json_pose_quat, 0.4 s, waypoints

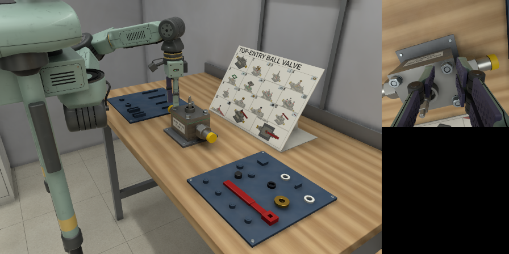R 548 60 127, 1 0 -100, 28 96 0, 31. Base. Camera 73 -834 534, 46 76 -46, 85 -52 0
{"arm": {"position": [0.548, 0.060, 0.127], "rotation": [0.004, 0.140, 0.990, 0.002], "gripper": 0.031}, "base": [0.000, 0.000, 0.000]}

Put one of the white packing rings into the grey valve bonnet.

{"arm": {"position": [0.549, 0.005, 0.140], "rotation": [0.003, -0.190, 0.982, 0.004], "gripper": 0.034}}
